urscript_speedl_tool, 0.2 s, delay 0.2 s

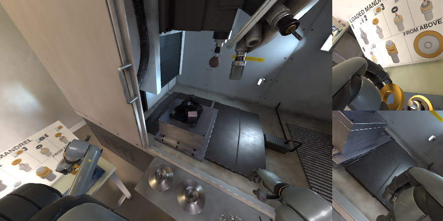R 383 557 157, 1 100 1, 34 -1 94, 30, tips 17 23 124, 26 70 125, 6 70 124, -15 71 121. L -492 631 260, 0 100 0, 99 0 17, 47, tips 17 -14 124, 26 -78 125, 6 -78 125, -14 -42 56. Base. Head 20 40. Camera 796, 0 64 77, 100 0 0

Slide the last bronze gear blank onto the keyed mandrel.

speedl(in_tool([0.000, 0.000, 0.000, 0.00, 0.00, 0.00]), a=5) # right
rq_move(174) # right
set_thumb([0.000, 0.000, 0.000]) # right
set_index([0.000, 0.000, 0.000]) # right
set_middle([0.000, 0.000, 0.000]) # right
set_ring([0.000, 0.000, 0.000]) # right
speedl(in_tool([0.039, 0.044, 0.002, 0.02, -0.03, -0.70]), a=5) # left
rq_move(170) # left
set_thumb([0.004, -0.004, -0.005]) # left
set_index([0.000, 0.000, 0.000]) # left
set_middle([0.000, 0.000, 0.000]) # left
set_ring([0.000, 0.000, 0.000]) # left
set_base([0.000, 0.000, 0.00])
set_head([0.00, 0.00])
